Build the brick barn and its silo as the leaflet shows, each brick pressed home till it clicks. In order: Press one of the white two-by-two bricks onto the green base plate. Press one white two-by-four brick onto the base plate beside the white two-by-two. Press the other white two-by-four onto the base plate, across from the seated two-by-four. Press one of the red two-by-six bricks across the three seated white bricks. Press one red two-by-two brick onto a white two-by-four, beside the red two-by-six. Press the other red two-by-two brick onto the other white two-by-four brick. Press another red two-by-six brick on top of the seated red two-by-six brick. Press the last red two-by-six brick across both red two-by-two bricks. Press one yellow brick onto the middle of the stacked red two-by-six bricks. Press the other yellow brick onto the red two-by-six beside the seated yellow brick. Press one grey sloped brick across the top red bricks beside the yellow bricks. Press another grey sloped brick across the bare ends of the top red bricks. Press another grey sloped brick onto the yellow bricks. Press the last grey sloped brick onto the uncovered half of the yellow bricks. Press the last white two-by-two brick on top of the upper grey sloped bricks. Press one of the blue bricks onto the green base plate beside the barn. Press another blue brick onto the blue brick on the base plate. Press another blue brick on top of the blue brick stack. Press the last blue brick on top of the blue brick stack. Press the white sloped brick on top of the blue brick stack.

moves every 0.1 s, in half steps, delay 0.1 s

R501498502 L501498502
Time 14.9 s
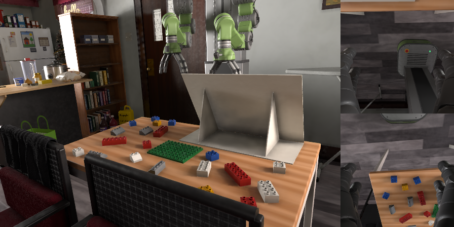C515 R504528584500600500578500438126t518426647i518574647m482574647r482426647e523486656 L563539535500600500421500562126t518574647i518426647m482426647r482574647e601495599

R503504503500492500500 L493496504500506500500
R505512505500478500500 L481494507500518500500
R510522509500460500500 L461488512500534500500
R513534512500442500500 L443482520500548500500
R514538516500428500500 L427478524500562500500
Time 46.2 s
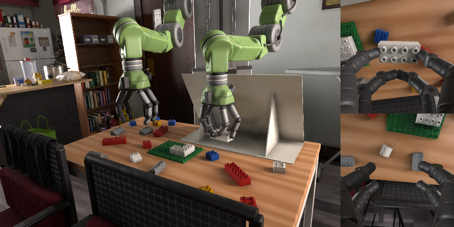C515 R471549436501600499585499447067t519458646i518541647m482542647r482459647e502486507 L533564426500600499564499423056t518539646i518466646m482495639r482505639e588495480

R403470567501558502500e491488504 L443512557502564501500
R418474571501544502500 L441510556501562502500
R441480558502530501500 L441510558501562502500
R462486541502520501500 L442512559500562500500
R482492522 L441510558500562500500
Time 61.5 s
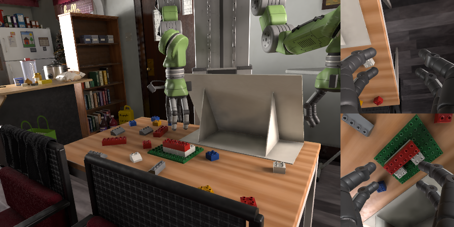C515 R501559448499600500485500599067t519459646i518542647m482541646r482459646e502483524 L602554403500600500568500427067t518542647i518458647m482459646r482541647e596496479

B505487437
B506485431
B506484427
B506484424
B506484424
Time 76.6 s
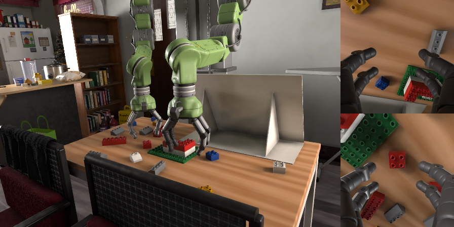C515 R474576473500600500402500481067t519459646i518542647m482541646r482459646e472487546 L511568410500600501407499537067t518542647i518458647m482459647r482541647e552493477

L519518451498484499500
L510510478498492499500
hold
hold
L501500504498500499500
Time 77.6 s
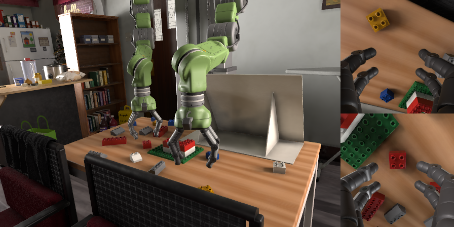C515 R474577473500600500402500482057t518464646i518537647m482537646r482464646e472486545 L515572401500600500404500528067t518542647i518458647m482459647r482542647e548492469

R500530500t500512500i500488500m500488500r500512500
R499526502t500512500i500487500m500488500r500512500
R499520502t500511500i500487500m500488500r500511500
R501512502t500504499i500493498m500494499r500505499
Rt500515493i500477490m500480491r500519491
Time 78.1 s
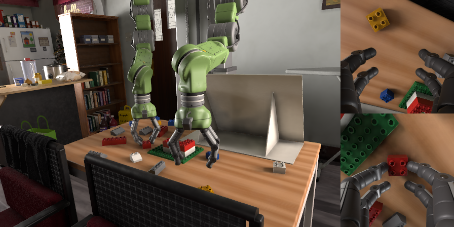C515 R474583473500600500402500482027t518480647i518523648m482518647r482481646e472488543 L515572401500600500404500528067t518542647i518458647m482459647r482542647e548493469

R499506502502500501500t500526486i500461478m500467480r500533481
R499506502t500531483i500455472m500466477r500535477
Ri500456473m500476484r500525484
Rt500532483i500454473m500474484r500526484
R499500502
R501486502
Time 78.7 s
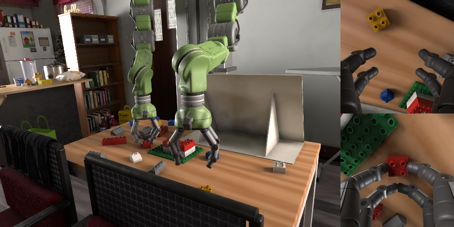C515 R474584473500600500402500482024t518481645i518522646m482505640r482495640e472489543 L515572401500600500404500528067t518542647i518458647m482459647r482542647e548493469

R504468501500502500500
R517448498500514500500
R532440498500526500500
R545448496500538500500
R556460492500544500500
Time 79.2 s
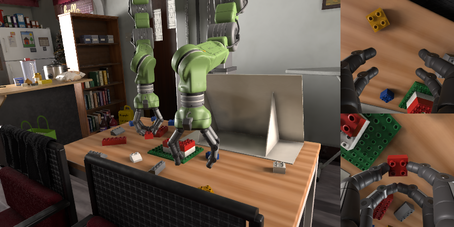C515 R480572473500600500400500499024t518481645i518522646m482505640r482495640e471485546 L515572401500600500404500528067t518542647i518458647m482459647r482542647e548493469

R564470486500548500500
R567476483500548500500
R567484481501550498500
R568494477501550498500
R563510476501546498500
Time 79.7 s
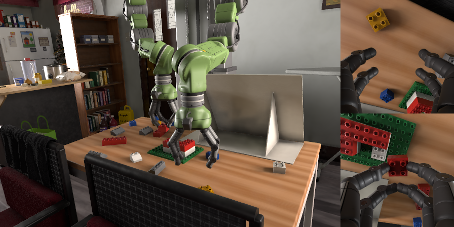C515 R496566469499600500408500539024t518481645i518522646m482505640r482495640e471486541 L515572401500600500404500528067t518542647i518458647m482459647r482542647e548493469

R553524479500540500500
R532532488500526500500
R514534495499510498500
R504522501
hold
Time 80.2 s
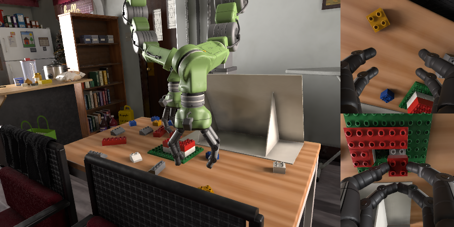C515 R506574464500600500420500561024t518481645i518522646m482505640r482495640e474490532 L515572401500600500404500528067t518542647i518458647m482459647r482542647e548493469

R499500504500500500500
hold
R498500499
R495502496500502500500
R492506492
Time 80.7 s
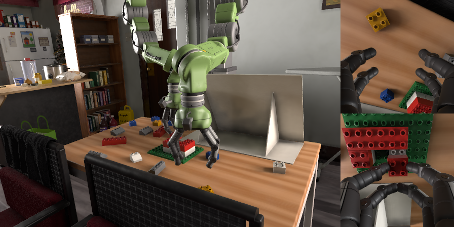C515 R505574464500600500421500561024t518481645i518522646m482505640r482495640e474490531 L515572401500600500404500528067t518542647i518458647m482459647r482542647e548493469

R492506492
R495506495
R498506499
R499508502
R499512504
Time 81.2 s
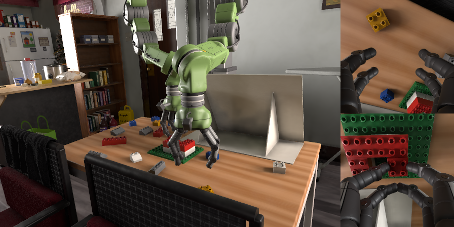C515 R504576463500600501421500561024t518481645i518522646m482505640r482495640e475491530 L515572401500600500404500528067t518542647i518458647m482459647r482542647e548493469

R499516504
R498518506502500499500
R498522508
hold
hold
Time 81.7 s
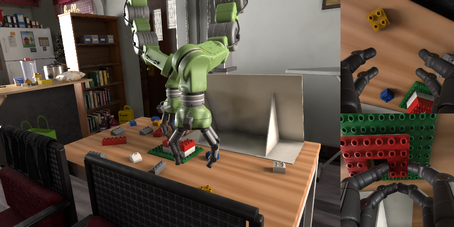C515 R504578463500600500421500562024t518482645i518522646m482505640r482495640e475491530 L515572402500600500404500528067t518542647i518458647m482459647r482542647e548493469

R498510506502500501500t500524489i500463482m500480488r500520488
R499504502t500509497i500486496m500493496r500508496 L498498499
R499502502501500498500t500499500i500500501m500500501r500500501
R499500502i500501500m500501500r500499500
R499498502t500498500m500501500r500499500
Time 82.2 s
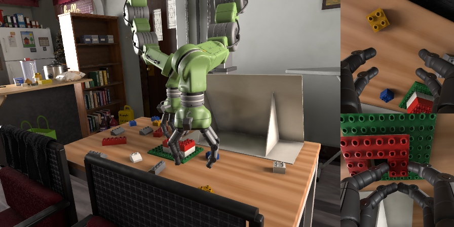C515 R504577463500600500421500562028t518480645i518524646m482506642r482493642e475491530 L515572401500600500404500528067t518542647i518458647m482459647r482542647e548493469

R499494502500500500500i500501499m500501499r500498499
R499478502t500495500i500505500m500508501r500492501
R496460501500502500500t500486501i500512500m500520504r500480504
R465452505500518500500t500482501i500515501m500526505r500474505 L493500511500504500500
R429452508500536500500t501481501i500517501m500527504r500473504 L484500521500508500500
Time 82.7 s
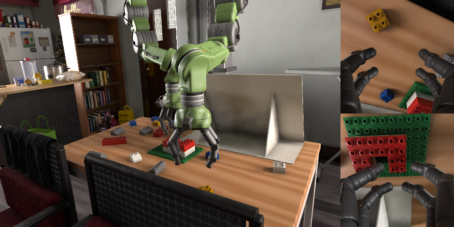C515 R501570463500600500425500566053t518466646i518535647m482524645r482475645e474490533 L514572402500600500404500529067t518542647i518458647m482459647r482542647e548493469

R401464512500548500500t501483500i500517500m500525501r500476501 L472498534500516500500
R386480515500556500500t500483500i500518499m500522500r500478500e495486534 L461498545500522500500
R381492517501560502500t500483500i500518500m500521500r500480500 L451500557500526500500e505502518
R381496517501562502500t500483500i500518500m500519500r500481500 L443500565500530500500
R383502520499564502500t500484500i500517500m500518500r500482500 L440500569500532500500
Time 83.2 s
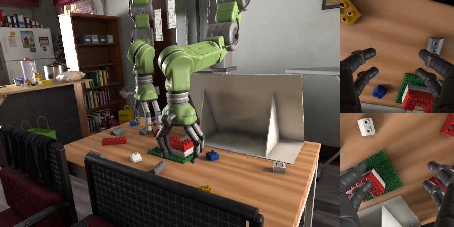C515 R471565466501600500467500594110t518437647i518563647m482560647r482440647e473487541 L502572414501600500412501548067t518542647i518458647m482459647r482542647e549493473

R385506525499564502500t500491500m500514499r500486499 L439498570500534500500
R386510529501564502500t500494500r500492500 L437498570501534502500
R386512529501564502500m500503500r500497500 L435496569501532502500
R387516533501564504500t500499500e499504479 L435496569502532501500
R387518535501566504500e494502476 L435496569502532501500
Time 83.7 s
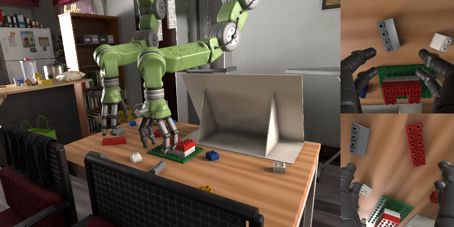C515 R441567473501600500525500597126t518426647i518574647m482574646r482426647e475489540 L485571433501600499431501573067t518542647i518458647m482459647r482542647e548492474

R388518538501568502500 L435496569501530502500
R389518542501568502500 L435496571501528502500
R391516549501570502500 L435496571502528501500
R396512555501572502500 L437496572502528501500
R410504571501574502500 L436496574502526501500
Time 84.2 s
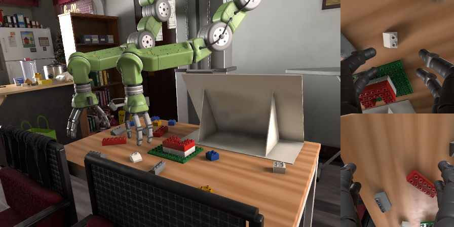C515 R414572483501600500574499567126t518426647i518574647m482574647r482426647e470490533 L469571450501600499452501588067t518542647i518458647m482459647r482542647e542492473

R425498585501574502500 L436496574502524501500
R436496590501570502500 L438496576501526502500
R448498583501562502500 L438498576501526502500
R462498564501546502500e493500502 L439502572502524501500e440496515
R474500543501532502500e487496501 L441506571502524501500
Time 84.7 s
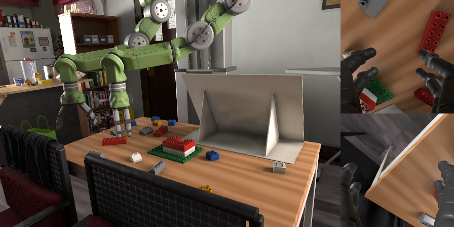C515 R395572504500600499599500511126t518426647i518574647m482574647r482426647e465491532 L451571470501600499474501597067t518542647i518458647m482459647r482542647e528490475

R488500522502518501500 L450512561502520501500
L460516547501516502500
L478520529501510502500
L491520516501506502500
L498512506
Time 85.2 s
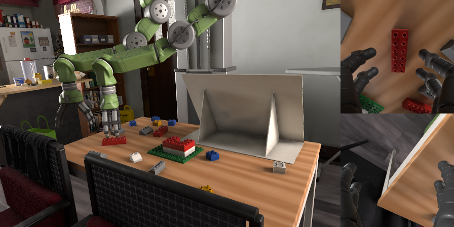C515 R393572508500600500600500500126t518426647i518574647m482574647r482426647e464491532 L440576483501600500489500599067t518542647i518458647m482459647r482542647e513488479

hold
hold
hold
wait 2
R502498499 L504500499
hold
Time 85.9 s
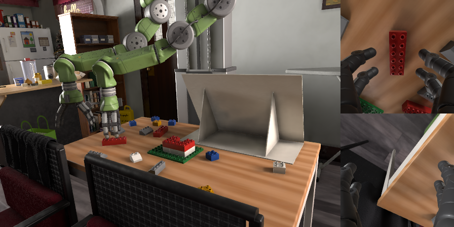C515 R393572508500600500600500500126t518426647i518574647m482574647r482426647e463491532 L440576483500600500490500599067t518542647i518458647m482459647r482542647e513488479

hold
hold
L502506501t500494500i500506500m500506500r500494500
L502514501t500489500i500511500m500511500r500489500
L502522501t500488500i500512500m500512500r500488500
L502526501t500488500i500512500m500512500r500488500
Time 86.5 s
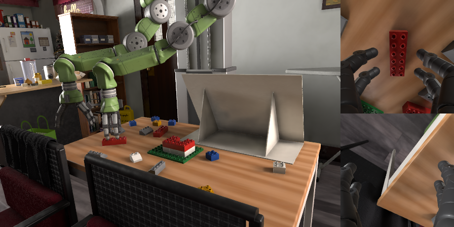C515 R393572507500600500600500500126t518426647i518574647m482574647r482426647e463491532 L440579483500600500490500599052t518534647i518465647m482466647r482534647e512489479

L502524501t500488500i500512500m500512500r500488500
L502518501t500487500i500512500m500513500r500488500
L502510501t500494500i500511500m500511500r500489500
L504506501t500498499i500502499m500502499r500498499
Lt500486494i500520492m500520492r500481492
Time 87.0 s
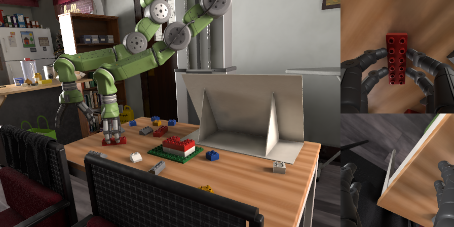C515 R393572507500600500600500500126t518426647i518574647m482574647r482426647e463491532 L439583483500600500490500599028t518521648i518477648m482478648r482522648e510489479

Lt500474487i500536481m500536481r500465481
Lt500467481i500546471m500546471r500456472
Lt500468482i500545472m500545472r500457473
R505498497 L504500499i500545473r500457474
R514500485500496500500 L506482500
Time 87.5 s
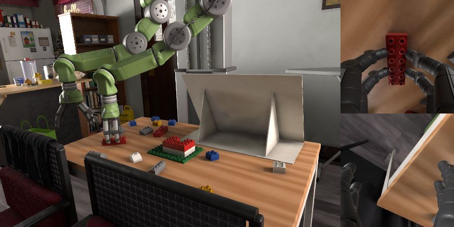C515 R393572507500600500600500500126t518426647i518574647m482574647r482426647e463491532 L439584483500600500490500599024t518519646i518478646m482479646r482520646e510489479

R524504465500492500500 L512462495500502500500
R541508441499486502500 L532446480500512500500
R555510420499482502500 L561444461500524500500
R567512408498478499500 L584452444500532500500
R577512407498474499500 L598464436501536498500
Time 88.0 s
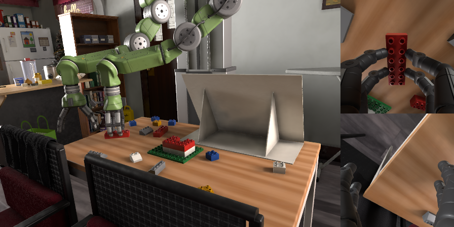C515 R401574495500600501600500510126t518426647i518574647m482574647r482426647e466492532 L446574479499600500499500600024t518519646i518478646m482479646r482520646e521490477

R597508427498470499500 L601468434501540498500
R615500453498468499500 L599470434499540498500
R626494478498466499500 L602474439498540499500e592506504
R630490494498466499500 L606478444498538499500e589502514
R629490506499466498500 L609484449499536498500e585498523
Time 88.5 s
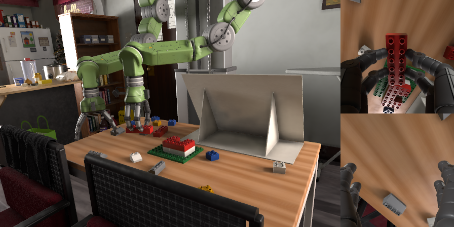C515 R428575479499600501593501537126t518426647i518574647m482574647r482426647e474492537 L472565462499600501534500594024t518519646i518478646m482479646r482520646e548492476

R624488515499464498500 L606490452499534498500
R621490527499460498500 L598502458499532498500
R616490538499458498500 L584514467499526498500
R607490548499458498500 L556528478498518499500
R599490554501458498500 L528534489498510499500
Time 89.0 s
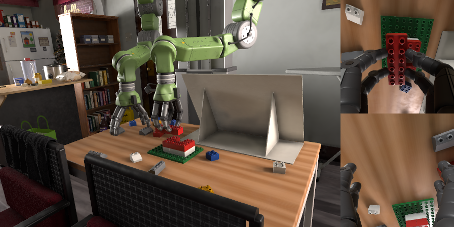C515 R461572484499600500574501567126t518426647i518574647m482574647r482426647e477488557 L499564450500600501560500580024t518519646i518478646m482479646r482520646e567491485

R590494556501460496500 L511524497
R582498556501462496500
R574506549501466498500 L499500498
R563514542501470498500
R546522529501480496500
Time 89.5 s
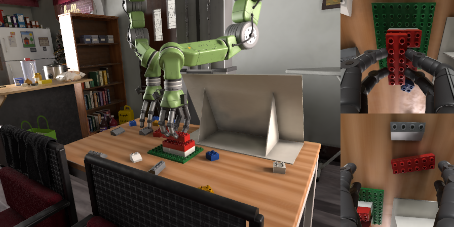C515 R484571499498600500546501589126t518426647i518574647m482574647r482426647e461484568 L503569449500600500563500577024t518519646i518478646m482479646r482520646e569492486

R526526518501488496500
R512518508
Re492540508
hold
hold
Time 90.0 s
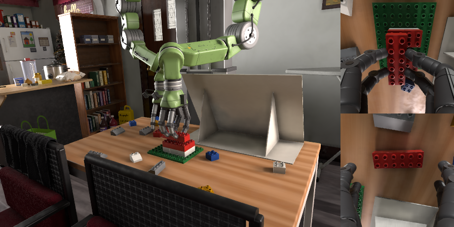C515 R491576503500600500536500593126t518426647i518574647m482574647r482426647e456485565 L503569449500600500563500578024t518519646i518478646m482479646r482520646e568492486

L499506502
L498514501
L498512499
L500510500
L504516501
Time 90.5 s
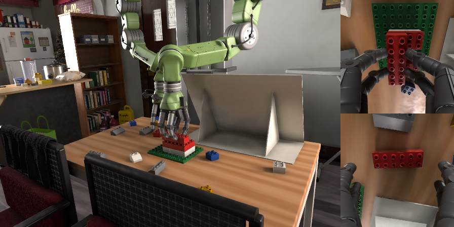C515 R491576503500600500537500593126t518426647i518574647m482574647r482426647e456485566 L502571449500600500563500578024t518519646i518478646m482479646r482520646e568492486

L506522502501500498500
L507528504
L509534505
L511540505503500497500
L513542506
